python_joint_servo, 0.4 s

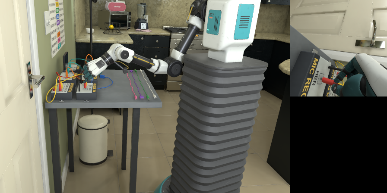R joints 20 3 92 4 -57 -62, 606 -285 939, 50 -52 -69, 70 71 -4, 0, tips 15 38 124, 16 54 126, 6 45 63, -10 41 56, -22 42 51. Torso joints 415. Base. Camera 914 994 1338, -43 -84 -34, -90 44 6
arm.servo_j([0.347, 0.055, 1.608, 0.065, -0.990, -1.091])
arm.gripper.move(0.000)
arm.move_thumb(0.015, 0.038, 0.124)
arm.move_index(0.016, 0.054, 0.126)
arm.move_middle(0.006, 0.045, 0.063)
arm.move_ring(-0.010, 0.041, 0.056)
arm.move_little(-0.022, 0.042, 0.051)
torso.move(0.415)
base.move(0.000, 0.000, 0.000)

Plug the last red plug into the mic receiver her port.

arm.servo_j([0.341, 0.051, 1.590, 0.061, -0.973, -1.092])
arm.move_thumb(0.017, 0.062, 0.114)
arm.move_index(0.021, 0.030, 0.115)
arm.move_ring(-0.010, 0.042, 0.056)
arm.move_little(-0.021, 0.041, 0.051)
